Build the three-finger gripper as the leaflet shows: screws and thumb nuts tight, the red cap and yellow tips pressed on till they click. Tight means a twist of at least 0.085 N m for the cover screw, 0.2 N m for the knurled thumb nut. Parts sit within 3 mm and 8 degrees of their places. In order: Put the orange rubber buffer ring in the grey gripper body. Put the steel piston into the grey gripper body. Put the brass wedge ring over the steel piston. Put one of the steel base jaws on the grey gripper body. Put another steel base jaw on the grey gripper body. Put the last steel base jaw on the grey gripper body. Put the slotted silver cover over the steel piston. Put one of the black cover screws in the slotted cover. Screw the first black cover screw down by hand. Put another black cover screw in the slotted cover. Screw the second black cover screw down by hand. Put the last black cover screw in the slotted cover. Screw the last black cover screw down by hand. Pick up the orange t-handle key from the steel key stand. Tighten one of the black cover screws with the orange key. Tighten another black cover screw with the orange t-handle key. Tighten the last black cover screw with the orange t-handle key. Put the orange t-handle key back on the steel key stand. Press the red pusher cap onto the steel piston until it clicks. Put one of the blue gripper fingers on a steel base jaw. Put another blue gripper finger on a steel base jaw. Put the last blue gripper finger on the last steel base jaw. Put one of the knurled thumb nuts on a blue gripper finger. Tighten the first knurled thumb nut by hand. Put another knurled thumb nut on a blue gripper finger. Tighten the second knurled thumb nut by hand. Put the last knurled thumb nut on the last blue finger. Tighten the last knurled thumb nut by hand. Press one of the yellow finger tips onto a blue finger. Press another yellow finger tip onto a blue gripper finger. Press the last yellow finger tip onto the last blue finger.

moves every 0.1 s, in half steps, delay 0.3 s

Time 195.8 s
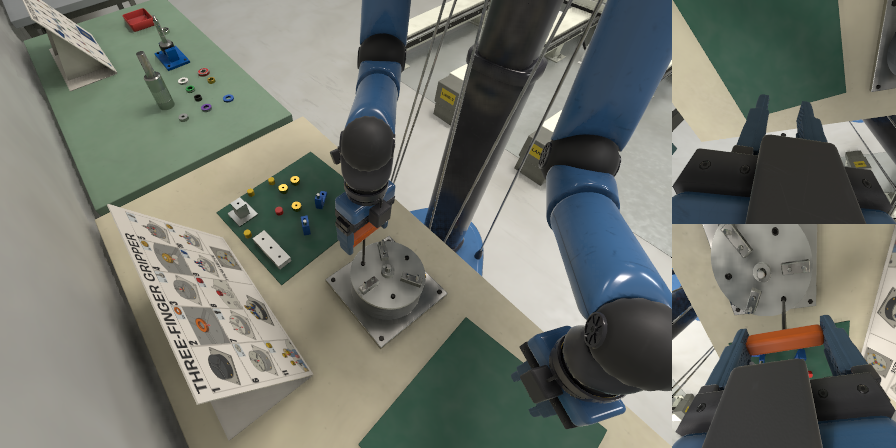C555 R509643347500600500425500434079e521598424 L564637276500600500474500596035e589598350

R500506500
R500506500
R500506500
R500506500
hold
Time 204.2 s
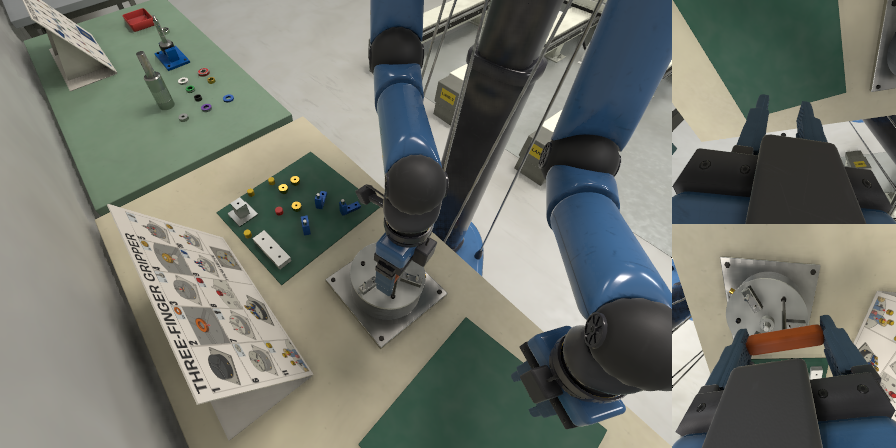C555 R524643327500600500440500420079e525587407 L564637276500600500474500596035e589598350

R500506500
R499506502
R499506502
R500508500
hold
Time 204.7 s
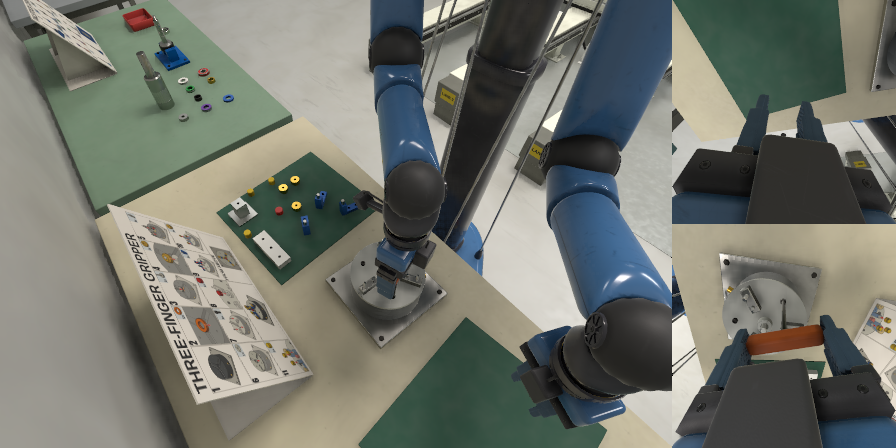C555 R524645327500600500443500418079e525587407 L564637276500600500474500596035e589598350

hold
R500504500500542500500
R500504500500584500500
R500504500500598500500
R500504500500600500500
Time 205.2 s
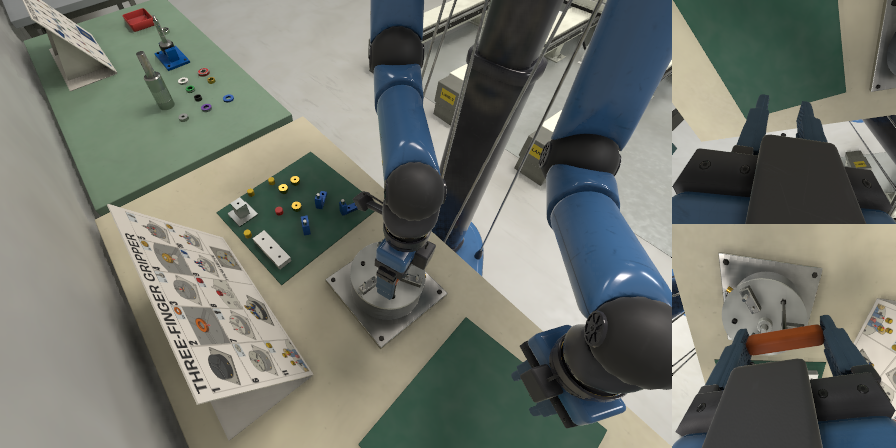C555 R524645327500600500443500418079e525587407 L564637277500600500474500596035e589598350

R502504501500600500500
R502504501500600500500
R500504500500600500500
R500504500499600497500
R500504500498600499500
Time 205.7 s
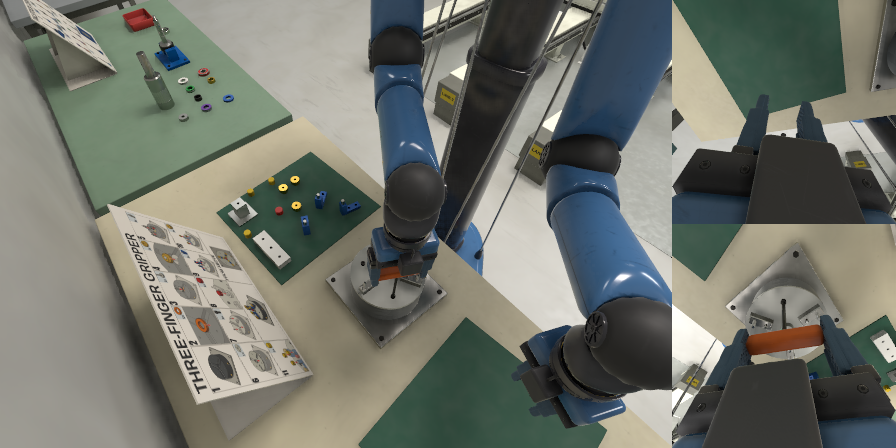C555 R524645327500600500400500492079e525587407 L564637276500600500474500596035e589598350

R502504501500600500500
R501504498500600500500
R501504498499600497500
R500504500498600499500
R503504499498592499500
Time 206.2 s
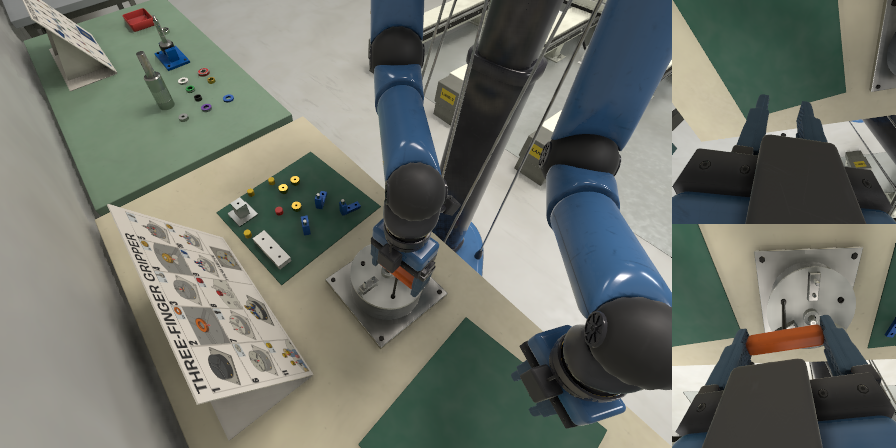C555 R524645327500600500436500577079e525587407 L564637277500600500474500596035e589598350

R501504498498558499500
R501504498498522499500
hold
hold
R501504498498488499500
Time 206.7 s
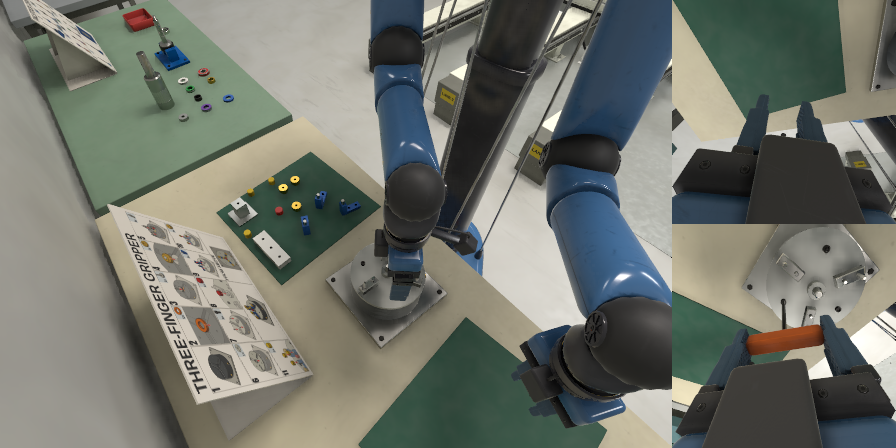C555 R524645327500600500511500599079e525587407 L564637277500600500474500596035e589598350

R501502498498478499500
R501498498498484499500
R501494498498494499500
R501490498
R501486498
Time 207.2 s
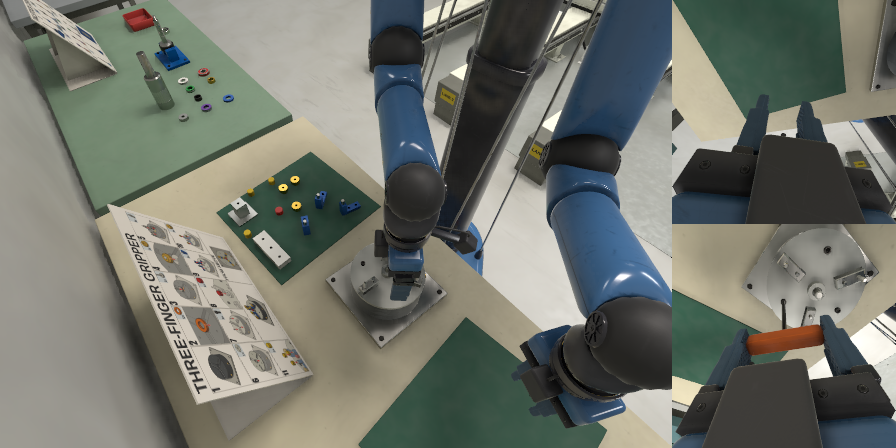C555 R524645327500600500503500600079e525587407 L564637276500600500474500596035e589598350

R502488501
R501492503500494500500
R499494502500460500500
R499498502500424500500
R500500500500408500500
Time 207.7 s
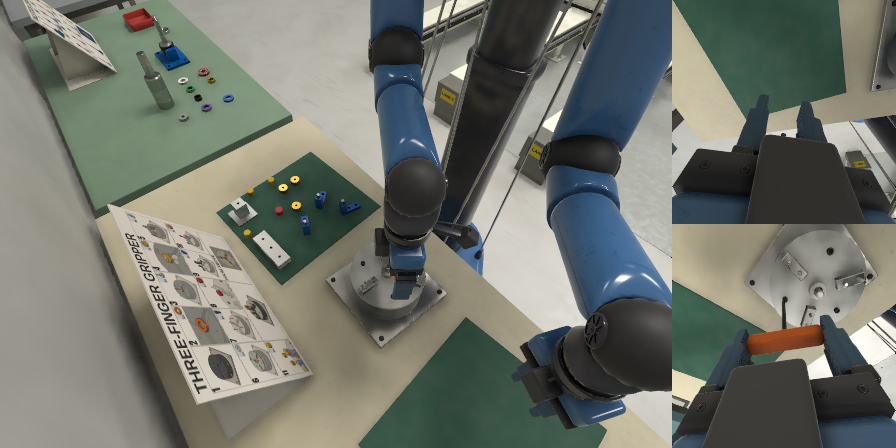C555 R524643327500600499500501600079e525587407 L564637276500600500474500596035e589598350

R500500500500406500500
R500498500500408500500
R500498500499406502500
R500498500499406502500
R500500500500408500500
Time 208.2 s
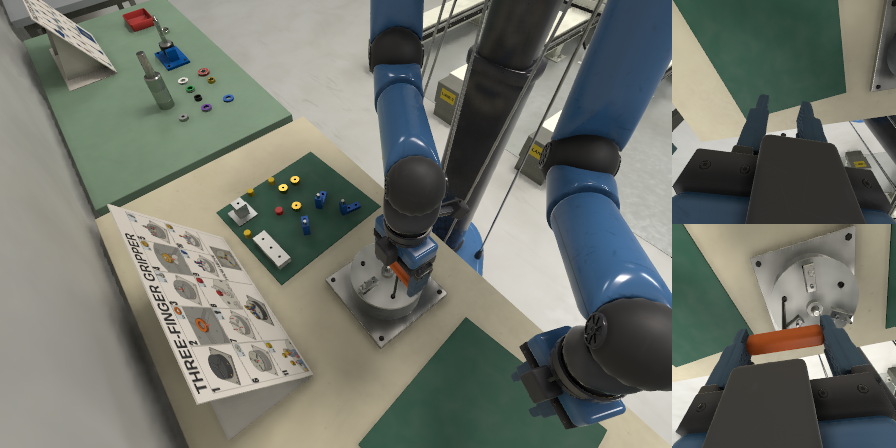C555 R524643327501600500439501579079e525587407 L564637276500600500474500596035e589598350

R500500500500406500500
R501498503500410500500
R506494513500438500500
R510490525500466500500
R514484537500474500500
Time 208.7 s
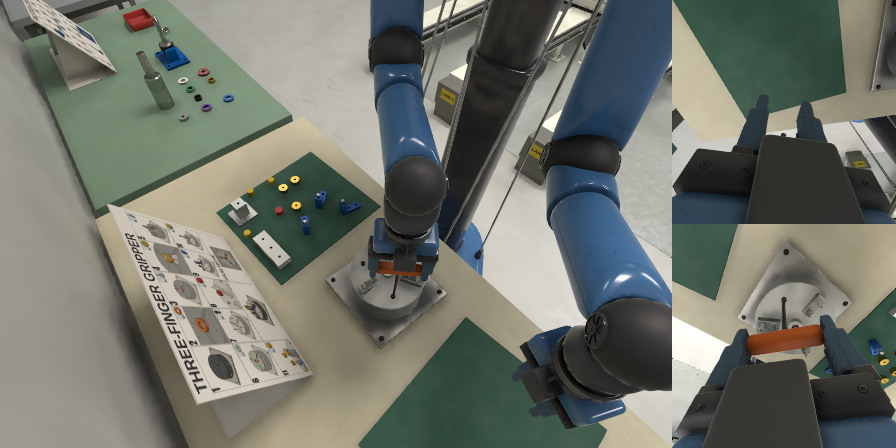C555 R524642327500600500400500492079e525587407 L564637276500600500474500596035e589598350

R518480545500472500500
R520478550500468500500
R522480550500466500500
R522480550502466501500
R519480547502468501500
